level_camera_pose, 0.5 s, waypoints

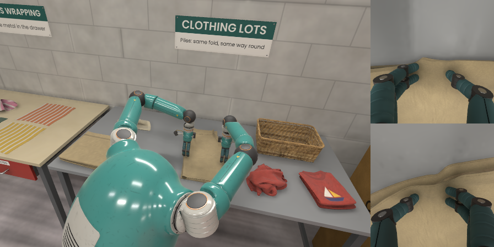R 256 807 966, 0 100 -1, -19 -1 -98, 49, tips 0 -34 145, 12 33 147, -12 32 147. L 46 808 1013, 0 100 0, 19 0 98, 50, tips 0 34 145, 12 -33 147, -12 -33 147. Base. Camera 828, 2 52 85, 100 -4 0
R564702492500600499481499402049t500500500i500500500m500500500 L511702503500600500519500598050t500500500i500500500m500500500 B500500500

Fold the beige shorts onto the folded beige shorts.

R570702491500600499480499402051t500499500m500501500 L511702503500600500520500598051t500501499i500501500m500500501
